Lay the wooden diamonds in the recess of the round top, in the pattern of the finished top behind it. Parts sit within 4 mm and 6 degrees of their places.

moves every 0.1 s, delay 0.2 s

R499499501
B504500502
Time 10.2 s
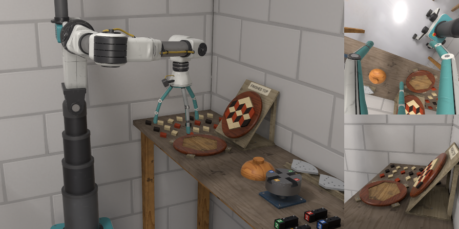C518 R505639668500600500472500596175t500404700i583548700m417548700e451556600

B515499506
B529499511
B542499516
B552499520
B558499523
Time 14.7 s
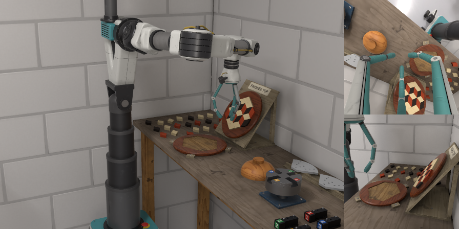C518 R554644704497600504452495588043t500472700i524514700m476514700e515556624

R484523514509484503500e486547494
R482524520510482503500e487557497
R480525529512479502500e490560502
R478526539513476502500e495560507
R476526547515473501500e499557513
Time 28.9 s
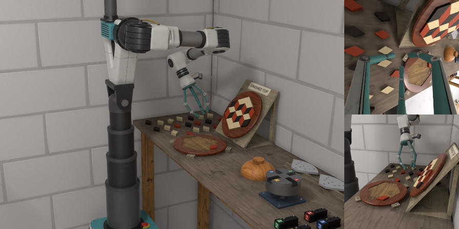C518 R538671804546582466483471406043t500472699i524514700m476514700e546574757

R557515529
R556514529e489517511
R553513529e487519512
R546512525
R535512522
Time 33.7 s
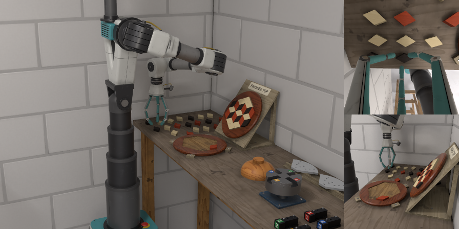C518 R479686812500600500493500400043t500472699i524514700m476514700e542598752

hold
hold
hold
hold
Rt500505500i496497500m504497500
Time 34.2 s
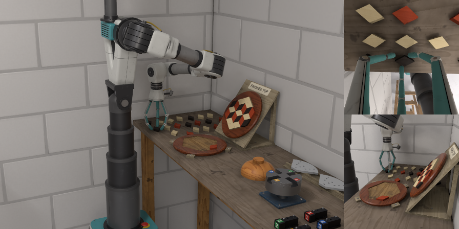C518 R479693812500600500494500400043t500472699i524514700m476514700e541601752

hold
Rt500500501i499500500m501500500
Rt500503499i494497498m506497498
R499496500
R499489500t500505499
R499481499500499500500i494498499m505498499
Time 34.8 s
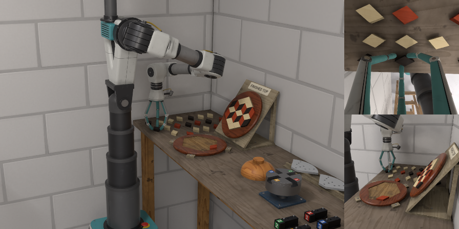C518 R479693812500600500494500400034t500477699i520511699m479511699e541601752

R500474498500498500500t500501500
R507473488500495500500t500497501i500502501m501501501
R517478473500489500500i500502501
R526486459500484500500m502502501
R532492449499481500500i499501500
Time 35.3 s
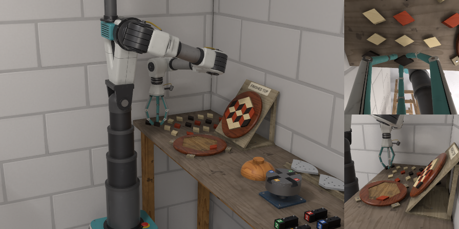C518 R480685810500600500497500400033t500479699i520511700m479511700e543597751

R534496445499479500500i498501500m503500500
R535497444499479500500i498501499
R535497444500479500500i497500499m503499499
R535498444499479500500
R535498444499479500500e514474432
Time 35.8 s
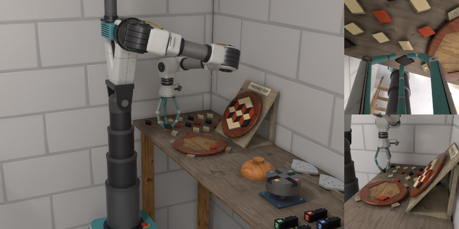C518 R494682790500600500524500403034t500477700i521512700m480512700e554589732

R535498444499479500500m503499499e510472430
R535498444500479500500i496499499e505471427
R535498444500479500500
R535498444500479500500m503499499
R535498444499479499500i496499499m503499498
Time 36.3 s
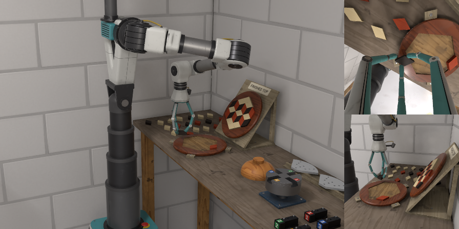C518 R509682767500600500551500414034t500477700i521512700m480511700e560579704

R534498445499479499500i496498499
R533498447499479499500m504500499e480476429
R530498452500481500500i495498499
R526500459500484500500
R518502470500489500500e478498457
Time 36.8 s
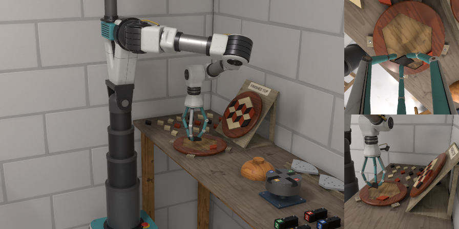C518 R524682744500600500574500432033t500477700i521511700m480511699e556570675

R511505482499493500500e484508471
R505506491m505499499
R502505497
R500503500i495500499
hold
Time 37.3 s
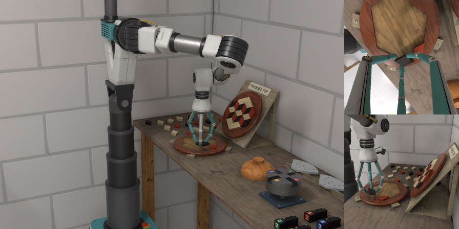C518 R530683734500600500582500442033t500477700i520511700m480512699e549568659

hold
Rm506499499
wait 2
R499502501500499500500
R499505502501498500500
R499509501
